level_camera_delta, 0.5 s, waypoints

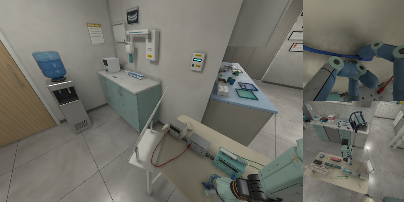R 300 660 206, -31 90 30, -63 -43 65, 26, tips 0 27 99, 16 9 133, -16 9 133. Base. Camera 1521, 0 52 85, 100 0 0

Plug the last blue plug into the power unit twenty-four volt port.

R500500500500500500474t500500500i485492493m514492493
